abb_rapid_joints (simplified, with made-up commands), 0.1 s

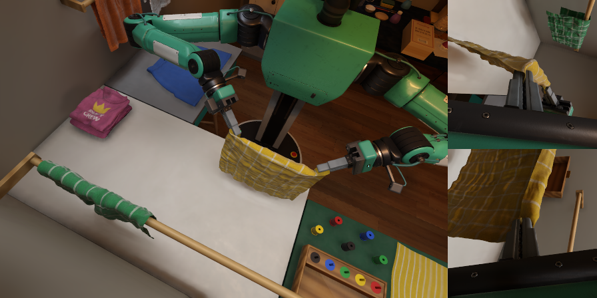R joints 76 63 -62 134 -100 45 -72, 503 -115 1119, 47 74 -48, 25 40 88, 2. L joints 84 69 -71 134 87 -41 102, 501 143 1119, 47 -74 -48, 26 -41 88, 2. Torso joints 597. Base. Camera 871 -35 1664, -48 -14 -87, -42 90 9
T_ROB_R: MoveAbsJ [76.4,63.1,-62.4,134.3,-100.1,45.4,-72.5], v10, fine, tool0;
T_ROB_R: g_MoveTo 1.8;
T_ROB_L: MoveAbsJ [83.7,69.3,-70.7,134.0,87.2,-40.5,101.7], v10, fine, tool0;
T_ROB_L: g_MoveTo 1.8;
Set_torso [597.4];
Set_base [0.0,0.0,0.0];

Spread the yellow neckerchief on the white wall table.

T_ROB_R: MoveAbsJ [76.3,62.6,-62.5,133.3,-99.7,45.4,-73.3], v40, fine, tool0;
T_ROB_R: g_MoveTo 3.9;
T_ROB_L: MoveAbsJ [83.5,68.7,-70.8,133.0,87.3,-40.5,101.0], v40, fine, tool0;
T_ROB_L: g_MoveTo 3.6;
